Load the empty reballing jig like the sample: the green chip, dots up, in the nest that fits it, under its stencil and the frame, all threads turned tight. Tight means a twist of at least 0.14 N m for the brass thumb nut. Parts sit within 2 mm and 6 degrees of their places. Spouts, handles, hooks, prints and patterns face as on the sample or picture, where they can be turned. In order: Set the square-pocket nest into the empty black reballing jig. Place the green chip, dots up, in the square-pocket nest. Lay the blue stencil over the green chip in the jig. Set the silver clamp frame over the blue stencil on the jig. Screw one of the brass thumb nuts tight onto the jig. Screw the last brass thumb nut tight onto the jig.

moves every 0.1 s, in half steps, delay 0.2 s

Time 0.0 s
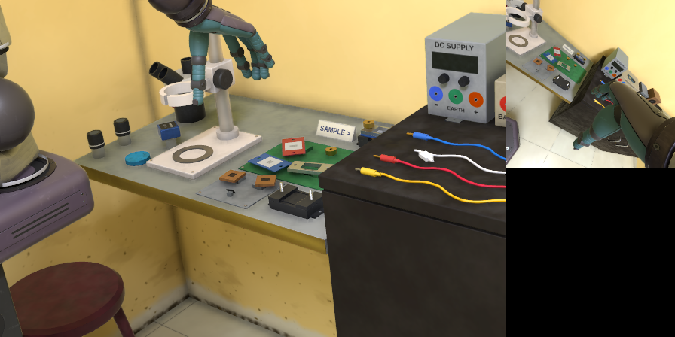C525 R476602546500600500564500577096t515488623i521606624m504606625r487607622l472604602e387520557

hold
Rm500498500
Ri498500500m500481499r500489501l500498501
Ri496500500m500456485r500458494l502476507
Ri495500500m502444462r502436467l506446496
Rm502457456r503448447l507438468
Ri498500500m502481468r502475456l504461454
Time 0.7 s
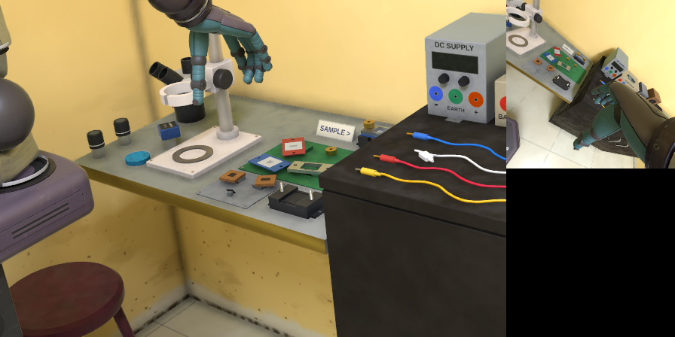C525 R476602546500600500564500577077t515488623i517605624m505553601r488551604l476564606e387520557

Rl502488462
Rm500499494
Rt500501500i499499500m500500495r500501495l501500494
R498504508t500511501i499489501
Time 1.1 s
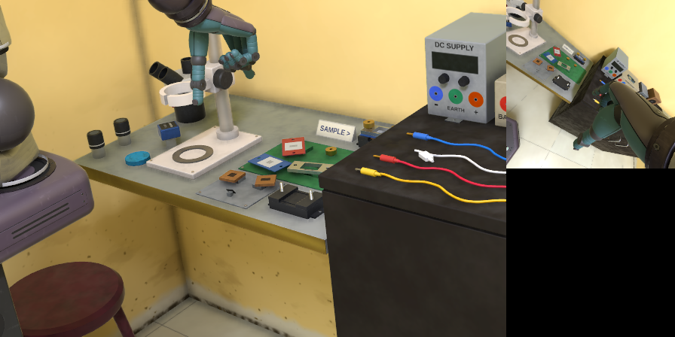C525 R476602546500600500564500577072t515488623i516605624m506543578r490539571l479539562e387520557

R496512517t500512501
R492526541t500514499i500485496
R490542568500498500500t500512494i500487489
R487556589t500513486i501486483
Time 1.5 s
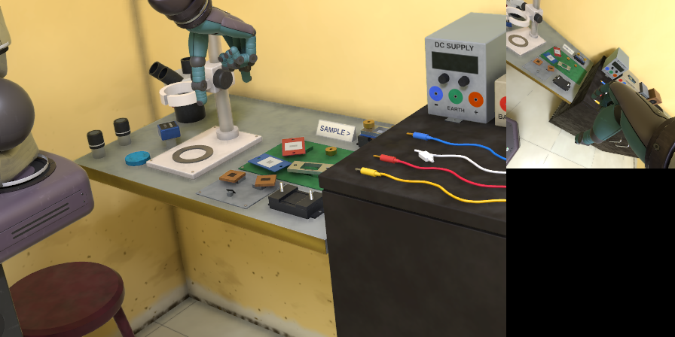C525 R476604550500600500564500577049t515502624i515589623m506544574r490540567l479539560e386520557

R484564601500496500500t501511484i501494490
R482566607t500504491i501497493
R482566607500496498500t500502497i500500499r500500499
R482566609t499504500i500495499m500500499r500500498l500500499
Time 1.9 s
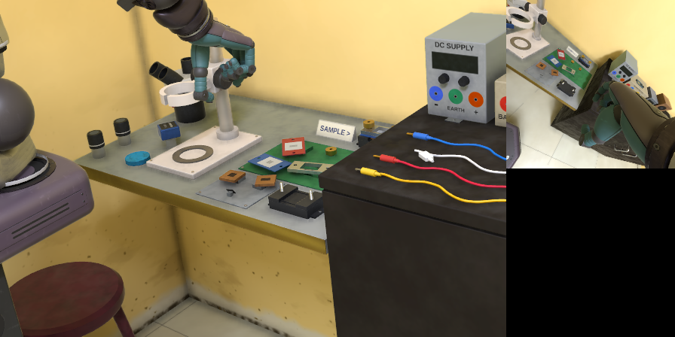C525 R474613564500600500562500578032t516514609i516579610m506544574r490540567l479539560e385520558

R481568606t500501500i500499500m501500500r500500499l500501500
R481568606502498499500t500505499i500495499m500500499r500500499l500500499
R482568607t501508498i501493498m500500497r500500497l500500498
R483566605502496500500t501512495i502490495l501500497
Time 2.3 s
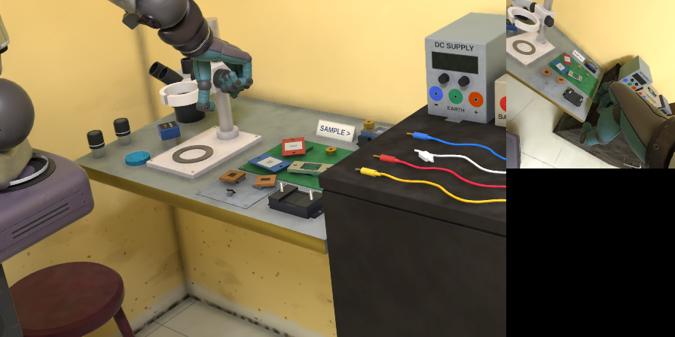C525 R471626585501600500561499579027t516518609i516575608m506544574r490540565l479539559e387520558

R483564603500496500500t500497499i499504500m500500501r500500501l500500501
R485554587t500493500i499508501r500500502
R486542565l500500502
R493524539r500500501l500500501
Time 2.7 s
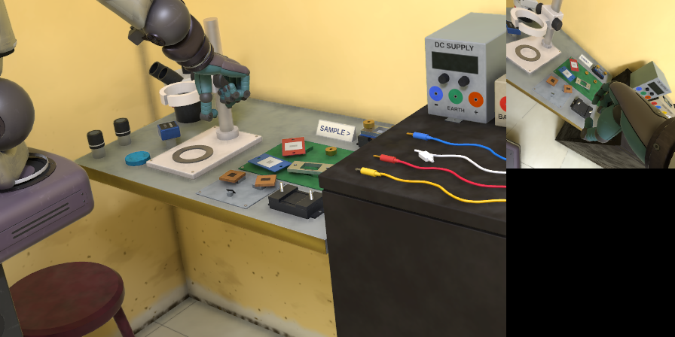C525 R469635599500600500560500580025t516520607i516575607m506544573r490540565l478539558e396521559

R495512519
R498504508
hold
hold
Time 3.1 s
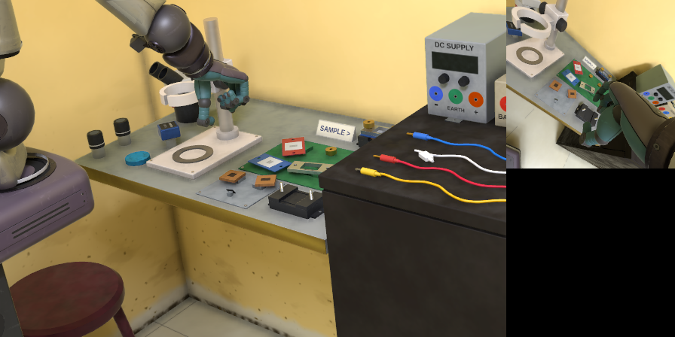C525 R468639605501600500560499580029t516516607i516578607m506544574r490540566l478539559e400521560

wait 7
R499498498
hold
hold
hold
R498510508
R499522522
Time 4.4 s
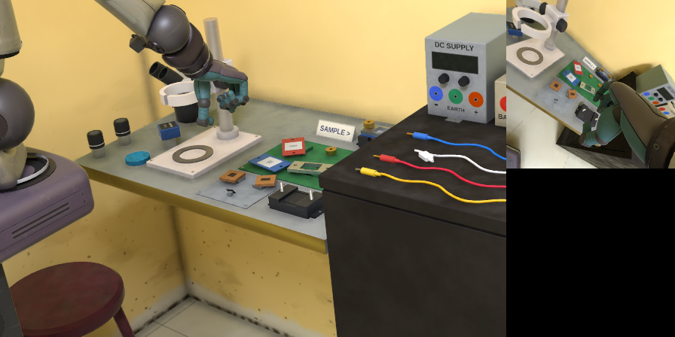C525 R468639605501600500560499580030t516516607i516578607m506544574r490540566l478539559e399521560

R497544547500498498500
R497562565502498499500
R495572573
R493572572500498500500e586534545
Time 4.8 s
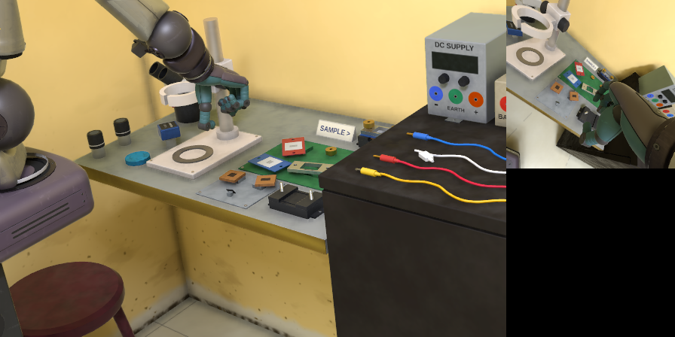C525 R468645611501600501559498581030t516516607i516578607m506544574r490540566l478539559e407523561

R491572572e566534584
R492578576500496500500e550540617
R494584583e535550646
R495588587e518562663
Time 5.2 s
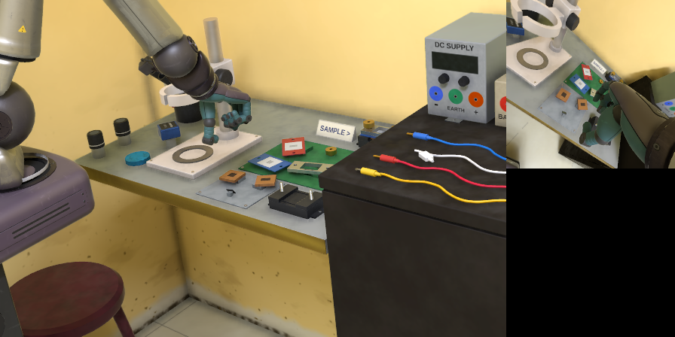C525 R466659626500600501558499582030t516516607i516578607m506544574r490540566l478539559e421529571

R494588585500498498500e499568664
R495584571e488574653
R496576552e481572631
R496560532e480562602
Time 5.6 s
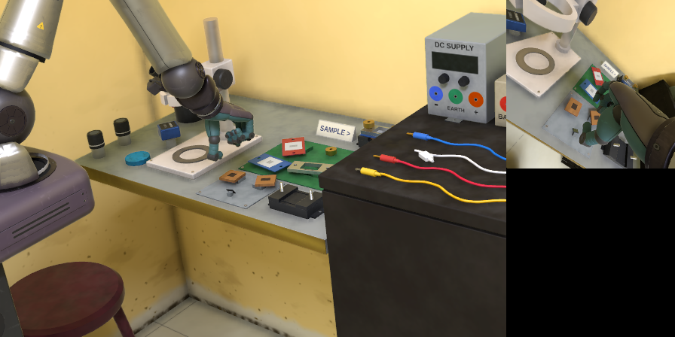C525 R466672638500600501557499582030t516516607i516578607m506544574r490540566l478539559e423539597

R498542516e483546572
R498524508
R500512502
hold
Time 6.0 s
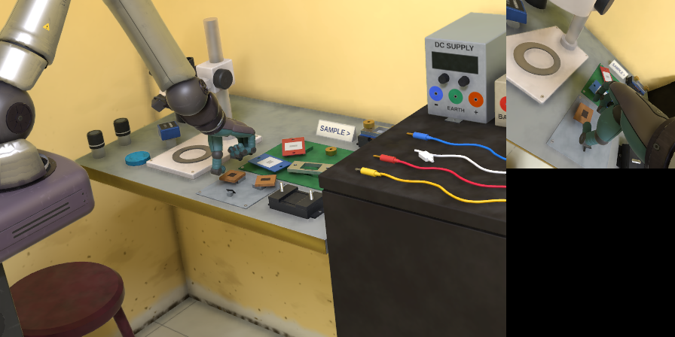C525 R465681642501600501557498582030t516516607i516578607m506544574r490540566l478539559e420548611

hold
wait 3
R501506496
R501516496500498500500
R501522496
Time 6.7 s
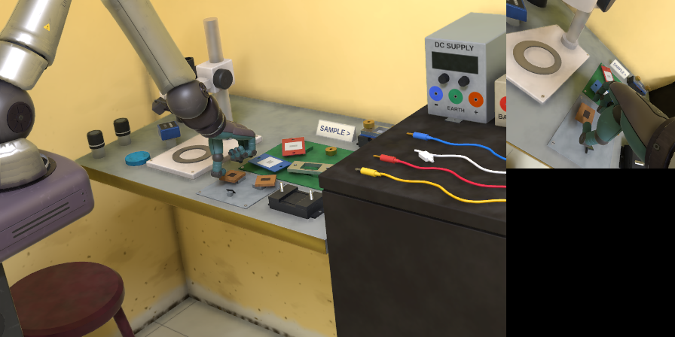C525 R465682642501600501557498582030t516516607i516578607m506544574r490540566l478539559e420549612

R500520498
R499514498
hold
hold
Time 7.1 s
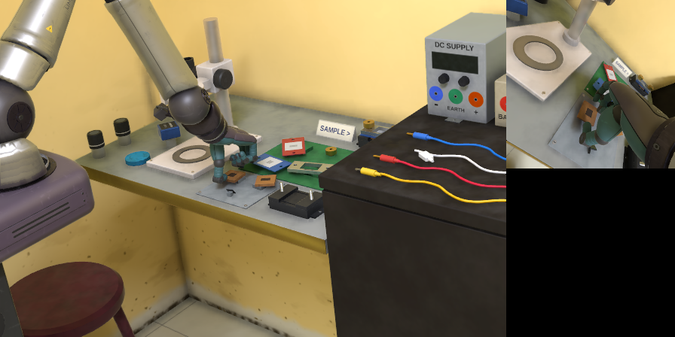C525 R466685642501600501556499583030t516516607i516578607m506544574r490540566l478539559e422552614

Rt500506499i500495500
hold
Ri501495500
Ri501495500
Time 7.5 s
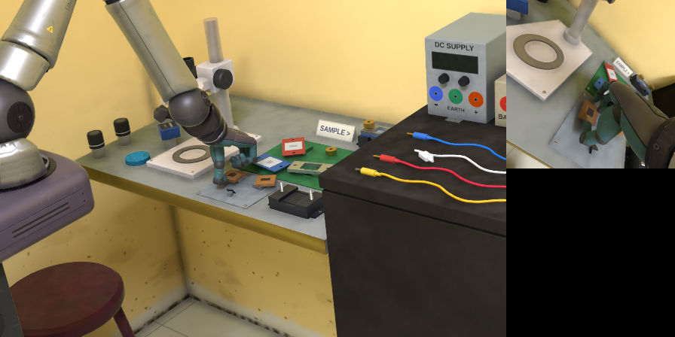C525 R465685642501600501556498583024t516520606i516574607m506544574r490540566l478539559e421552615

Ri501495500
Rt500497500i500499500
Rt500500499i500498499m500500499r500500499l501500499
Rt500502499m500500497r500500497l501500497
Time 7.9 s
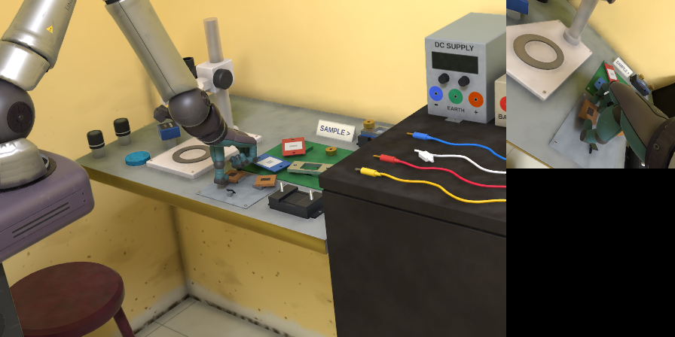C525 R465685642501600501556498583022t516520606i517571608m506544574r490540566l478539559e421552615

Rt500504500i500496499
Rm500500497r500500497
Ri501495499m500500497r500500497l501501498
R500500498m500500497l501501498
Rm500500497r500500497l500501498
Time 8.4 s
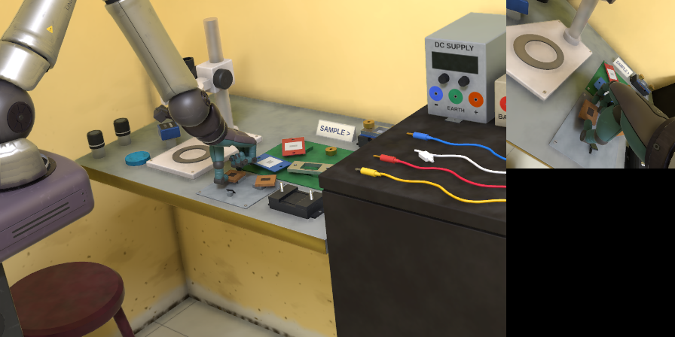C525 R465685642501600501556498583022t516521607i517571608m506544570r490540563l479539556e421552615

hold
Rm500500497r500501498l500501498
R500496498
R500488498
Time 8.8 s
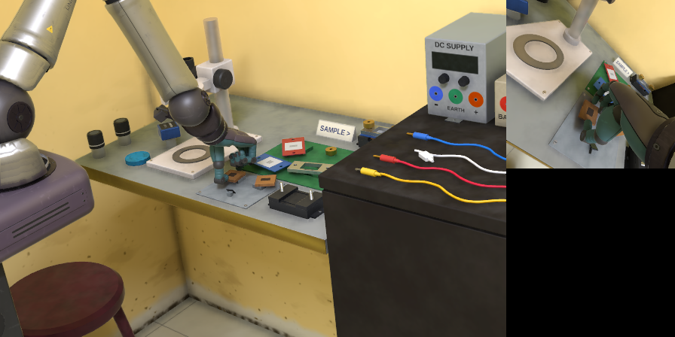C525 R466685642501600501556498583022t516521607i517571608m506544567r490540559l479540554e422552615

R501472496t500504498m500501499r500501499
R501454496
R517446479500502500500
R542450453500504500500e521460437
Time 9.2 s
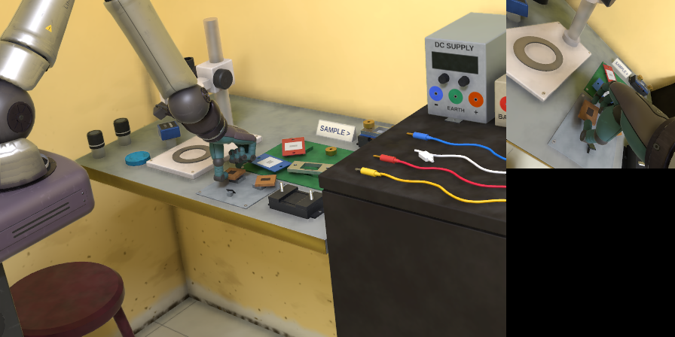C525 R466682642501600501556498583022t516521607i517571608m506545565r490541558l479541553e420549612

R568462422500508500500e542472428
R585474403500510500500e554484429
R593482395500510500500e557494434
R596484393500510500500e556500437
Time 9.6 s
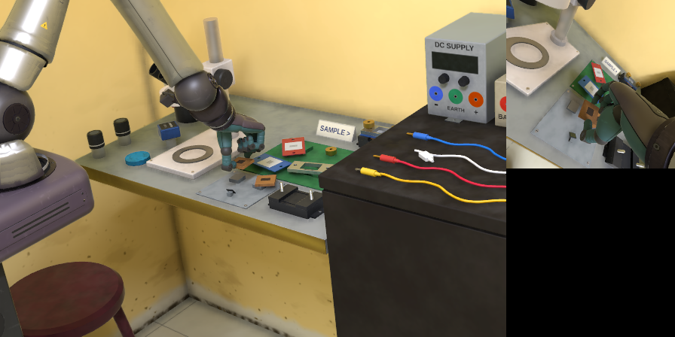C525 R477675630501600501559498580022t516521607i517571608m506545565r490542558l479541553e425543602

R596486393500508500500
R594488393500508500500
R577498410500508500500
R554512437
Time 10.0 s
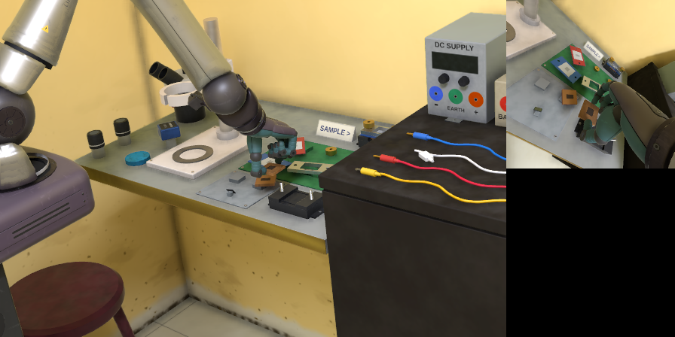C525 R491673615501600501563498578022t516521607i517571608m506545565r490542558l479541553e434544592

R529520464
R512516484500502498500
R504510493
hold
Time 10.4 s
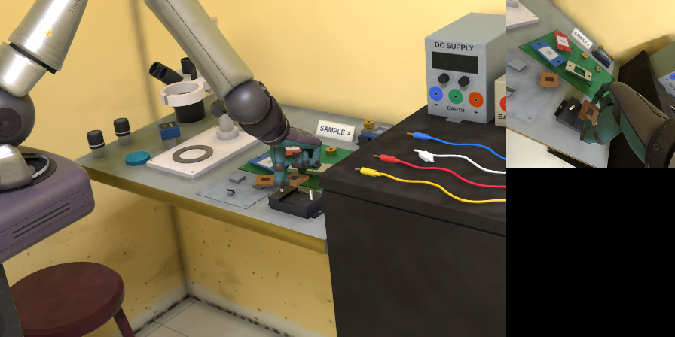C525 R498675606501600501565499576022t516521607i517571608m506545565r490542558l479541553e440547589

hold
hold
R498498500
hold
hold
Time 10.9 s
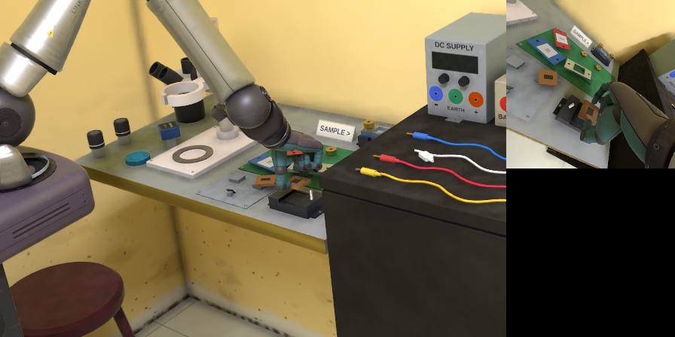C525 R498676606502600501565498576022t516521607i517571608m506545565r490542558l479541553e440548589

hold
R499502498503502503500
R497508497505504503500
R497516497
R496524499504502501500
R498526500
R498524500
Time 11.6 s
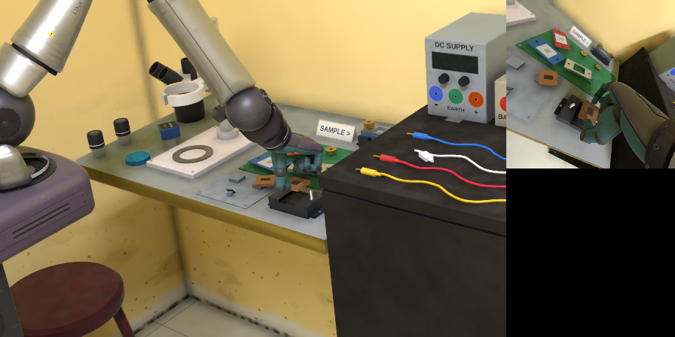C525 R498677606500600503566497575022t516521607i517571608m506545565r490542558l479541553e442549589

R498516500
R496510499
R498504500
R499504498
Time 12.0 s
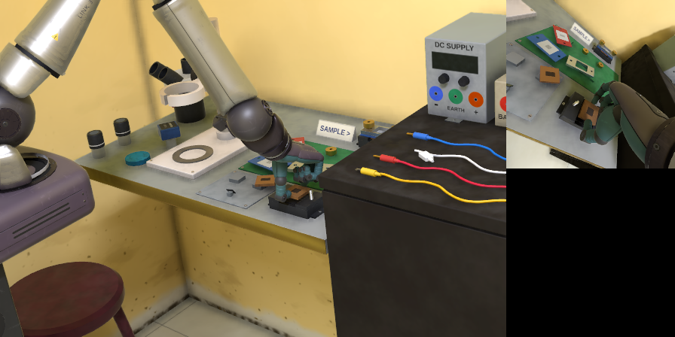C525 R497681606500600504566497575022t516521607i517571608m506545565r490542558l479541553e444552590

R501504496
R500504498
R500504500
R500504502
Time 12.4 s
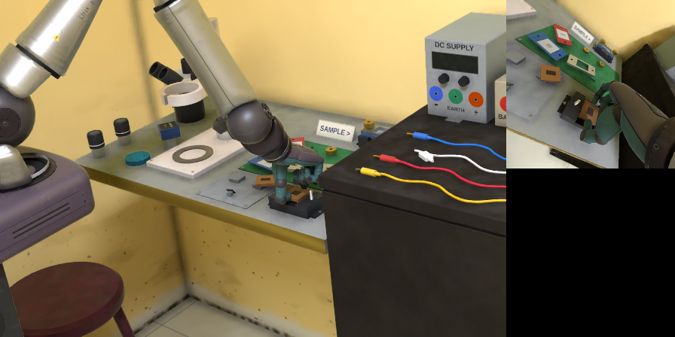C525 R498682606500600504567497575022t516521607i517571608m506545565r490542558l479541553e444553590

R498504501
hold
R497500497
R497500495
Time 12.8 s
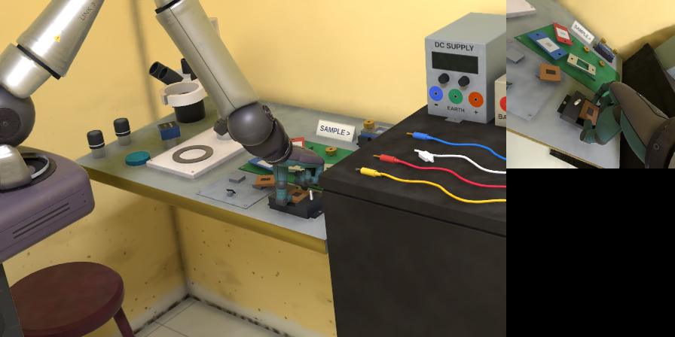C525 R498683606500600504566497575022t516521607i517571608m506545565r490542558l479541553e445553591

R499500498
hold
R500500500
hold
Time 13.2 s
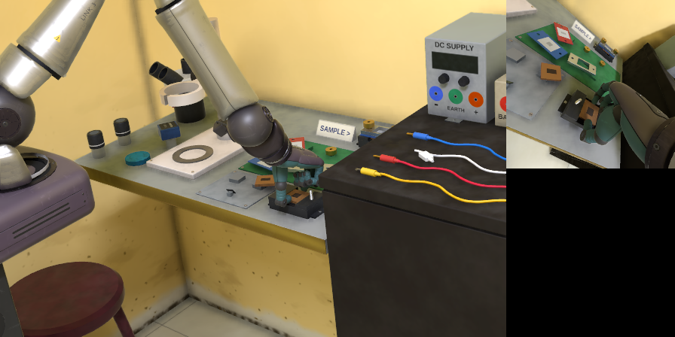C525 R497683606500600504566497575022t516521607i517571608m506545565r490542558l479541553e445553591

hold
Rt500501499i500497499
Rt500500501i500499500
Rt500498500i500502500
Rt499496500i500505500
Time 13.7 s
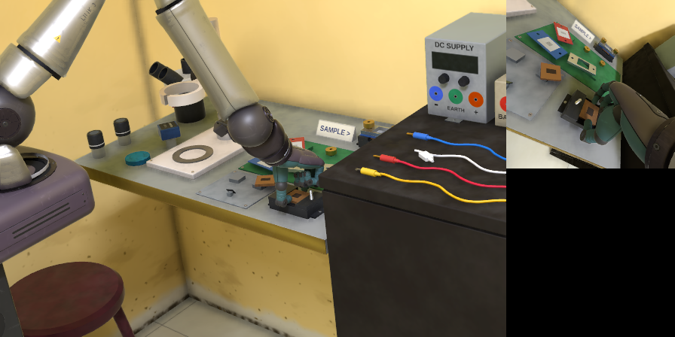C525 R498683606500600504566497575022t516521607i517571608m506545565r490542558l479541553e445553591

Rt499496500
Rt500498500m500499504r500499503l500499502
Rm500499507r500498503l500500503
Rm500499507r500499506l500499503
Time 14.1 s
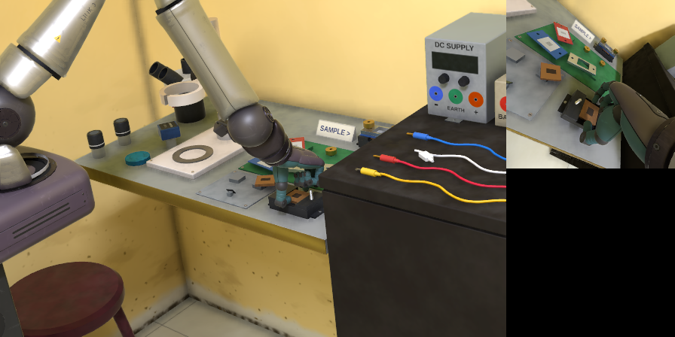C525 R498683606500600504566497575028t516517607i517576608m506545565r490542558l479541553e445553591

R498494500i499500499m500500505
R498484500m500500503l500500502
R498464500500498500500t500506500i500495500m500500502r500500503l500499504
R496444501500492500500
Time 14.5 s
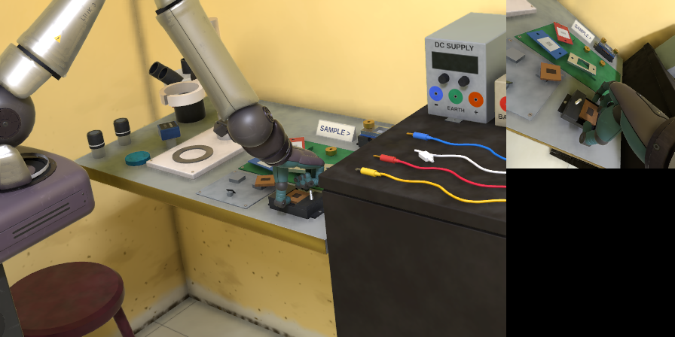C525 R498683606500600504567497575028t516517607i516576608m506544572r490540564l479540556e445553591

R486440509501476502500i501495500
R471456518501452506500i501495500
R459476527500434510500i500496500
R452492530499422512500t500497500i500499500
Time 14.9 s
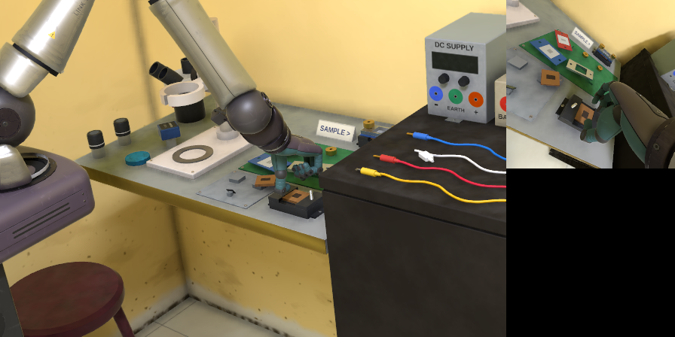C525 R496675607499600504561497579019t516523607i517571608m506543574r490540566l478539560e441547588

R447498531499418512500t500500499i500497499m500500499r500500499l501500499
R447500531499416512500t501504500i500499500m500500501l501500500
R447500531499416512500t500502499i500498499m500501500
R447500531499416512500t501504499i501496499m500500498r500500498l500500498e512532534
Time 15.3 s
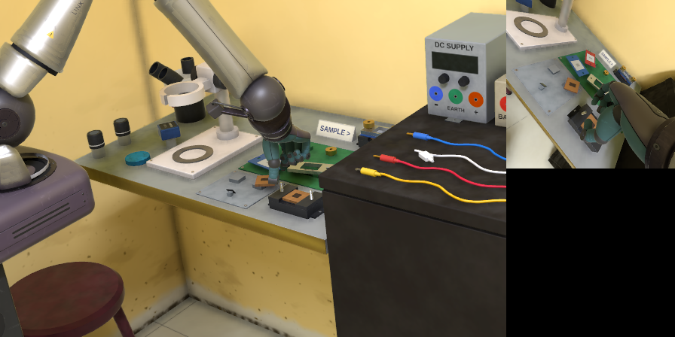C525 R487673613491600501515500599017t516523606i517567607m506543574r490540566l479539559e442549589

R447502532499416512500t500499500i500499500m500500501r499500500l499500500
R447502532499416512500t500502500i500498500m500500499r500500499l500500499
R447502532499418514500t500501501i499502501m500500502r500500501l500500501
R447500532499418512500
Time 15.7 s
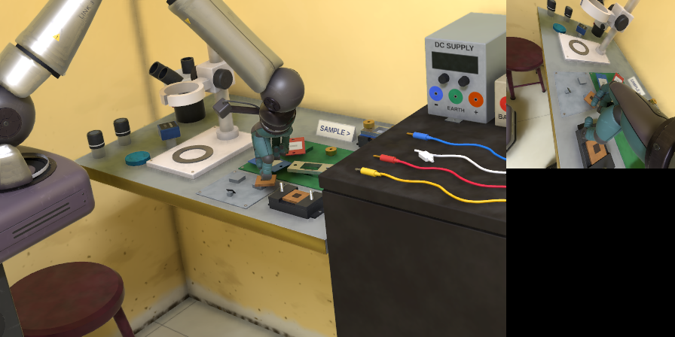C525 R479674618485599495467500595014t517526606i518565607m506543574r490540565l478539559e444554594

R446502534499418512500m500500501e496538550
R446508534499416512500
R451520531500426510500
R459536525498442508500
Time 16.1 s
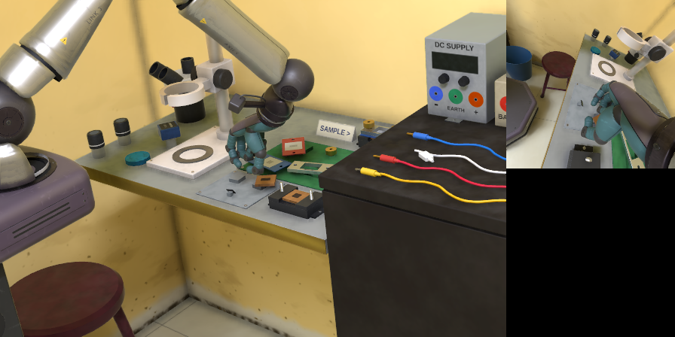C525 R470674624483598486428497569013t517527607i517567608m506544574r490540566l479539559e444560601

R469546517499464506500
R481546510
R489536503
R496522501
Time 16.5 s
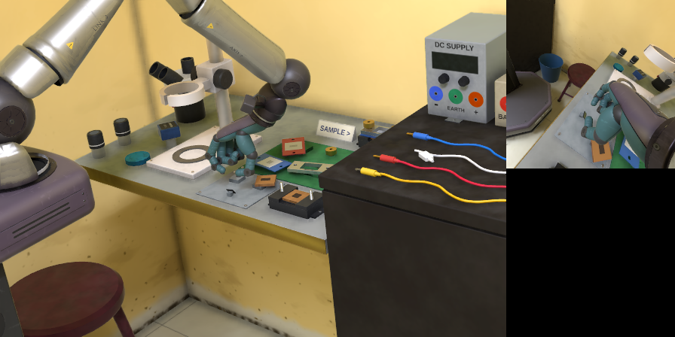C525 R464681627483597481412494548013t517527607i517567608m506544574r490540566l479539559e444567607

hold
hold
hold
hold
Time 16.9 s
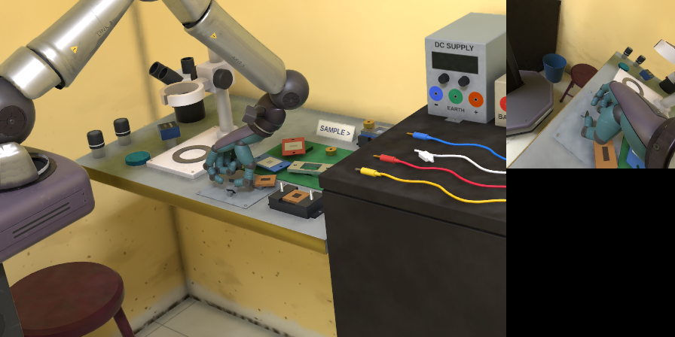C525 R464684628483597481412494547013t517527607i517567608m506544574r490540566l479539559e445569608

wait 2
R499502498510498494500
R497506495521498491500
R497512495530500485500e504474474
R498516493535500482500e507476469
R497518495528500486500
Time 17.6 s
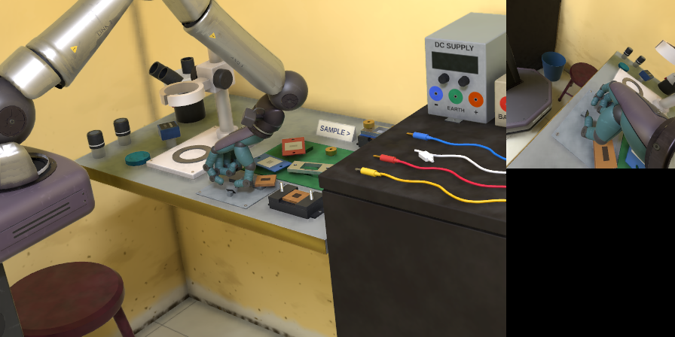C525 R464684628487598487411494546013t517527607i517567608m506544574r490540566l479539559e446567606

R497520495518500492500
R499514498
hold
hold
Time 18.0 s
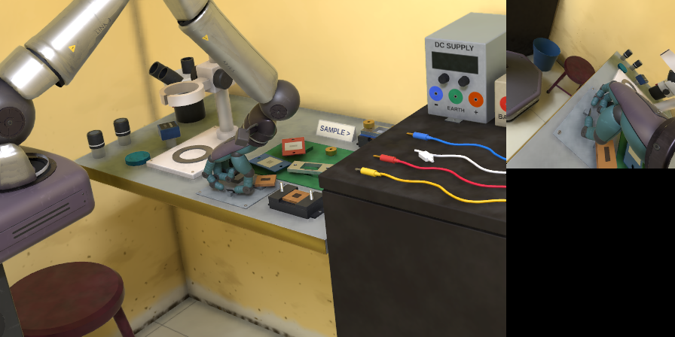C525 R464688628494600502411494545013t517527607i517567608m506544574r490540566l479539559e447565602

Rt501505500i501495500
R498502500500500500500
Rt500505500i500495500
Ri500495500
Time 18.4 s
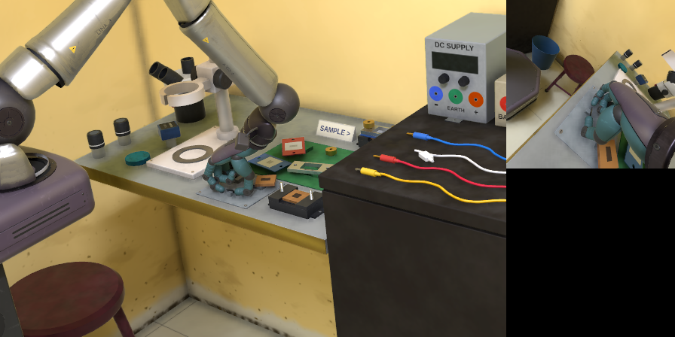C525 R464688628494600503411494545009t518530606i518563608m506544574r490540566l479539559e447565602

Ri501495500
Rt500502500i501495500
Rt500499500i500499499
Rt500501499i500498498m500500499r500501499l500500499
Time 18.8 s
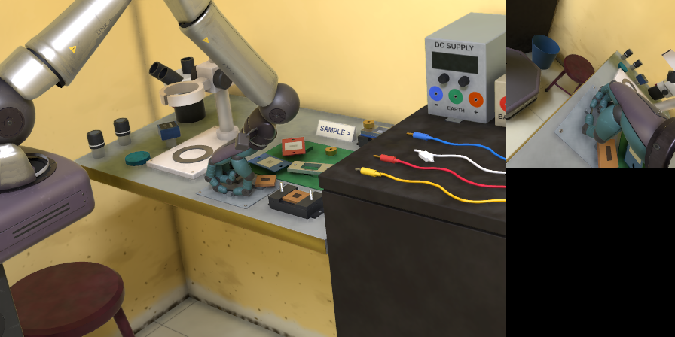C525 R464688628495600503411494545005t517532606i519559608m506544574r490540566l479539559e447565602

Rt500503499i500497498m500500497r500500497l501500497
hold
Ri501496499m500500497r500500497
Rt501503499m500500497r500500497l500500498
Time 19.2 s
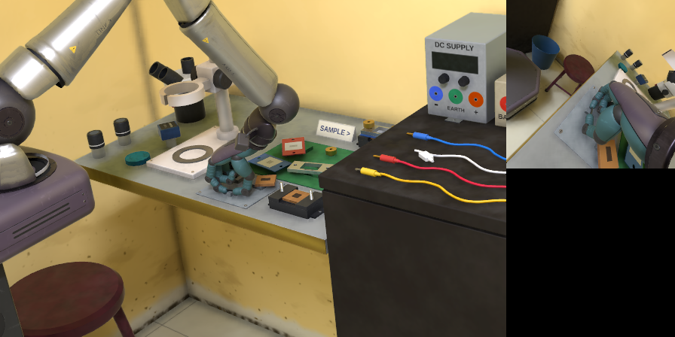C525 R464688628494600503411494545004t517533606i518559608m506544572r490540563l479539557e447565602

Rm500500497l500500498
Rm500500497r500500497l500500498
hold
R500500500t500502499m500500497l500501498
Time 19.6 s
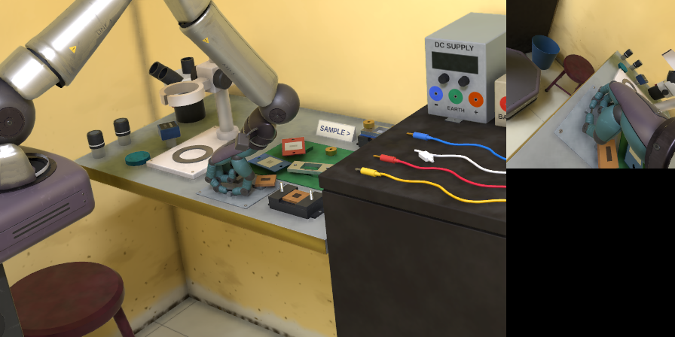C525 R464688628494600503411494545003t518533606i519559608m506544568r491540560l479539554e447565602

R501500504m500500497r499501498
R503500511
R506500516
R507500514t500501499i500498499
Rt499500500i500499500m500500501r501500501
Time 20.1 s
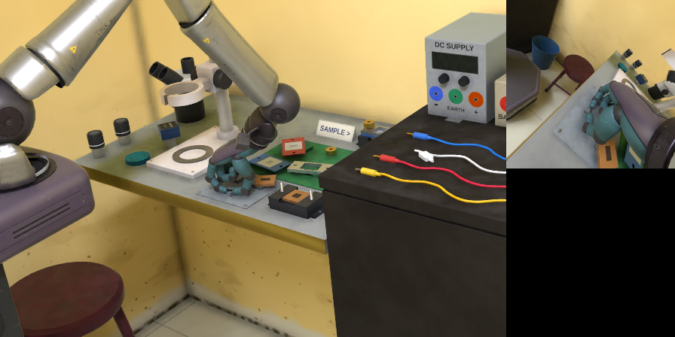C525 R464688629494600503411494545003t518533606i519559608m506544565r490541558l479540553e447566603

R501500502t500498500i500502500
Rt500495501i500504500
Rt500493501i499508499m500500502r500500502l500500502
Rt499492502i499508500m500500505r500498503l501498503
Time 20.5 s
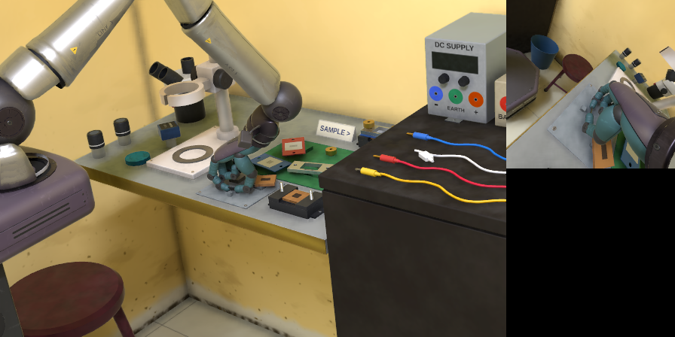C525 R465688630494600503411493545006t518532606i519561608m506544566r491541559l479540553e447567603

Rt499493502i499504500m500500506l500499505
Rt499494501m500500506r499500502
Rt499495501i500499500r499500502l500500503
Rm500500502
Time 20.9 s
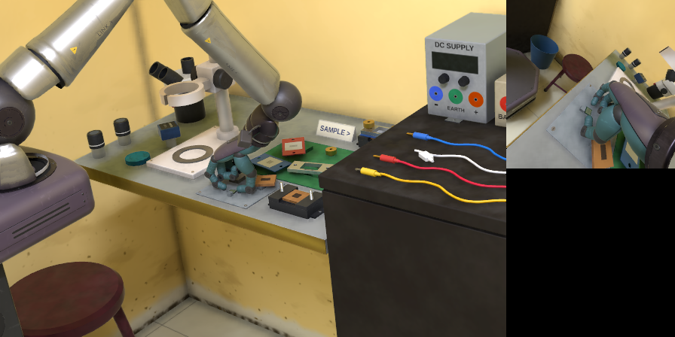C525 R465688631494600503411494545014t518527606i518568608m506543571r491539562l479539557e447566603

Rm500500501r500500502l500500502
Rt499497501
Rr500501502
hold
Rt500500501
R499502498t500500501i500498499l501500499
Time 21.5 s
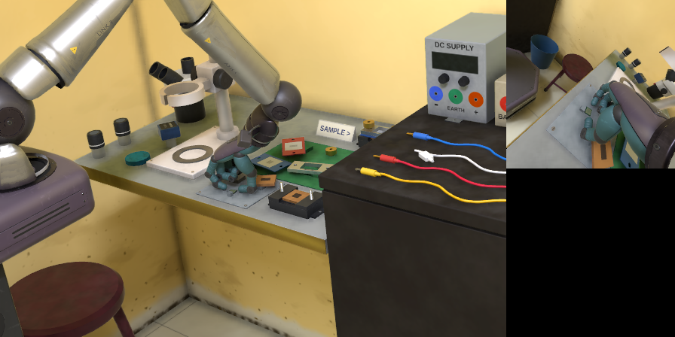C525 R465688630494600503411494545015t517525606i518567608m506543574r490540565l478539560e447566603

R495502495500502500500t500501500i500496499m500500497r500501498l501500497
Rt500502500i500495499r500500497
Rt501503500m500500497r500500497l501500497
R497502497t501503500i500497499m500500497r500500497l501500497
Rt501503499i500497499m500500497r500500497
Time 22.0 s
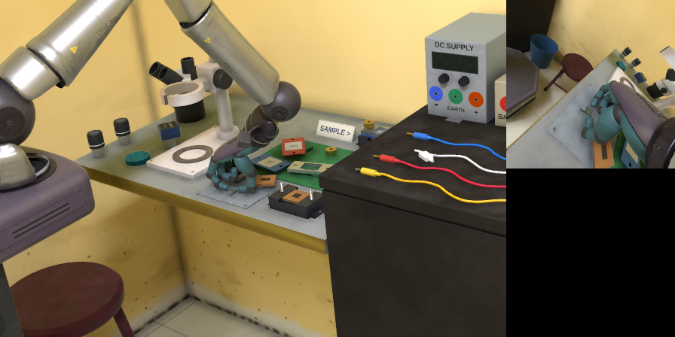C525 R465688630495600503411494546011t516527605i518562607m506543571r490540563l479539556e447566603

Rt501503500m500500497r500500497l500500498
Rt501503500i500497500m500500497r500501497l500501498
Rm500500497
Rt500502500i500498500m500501498
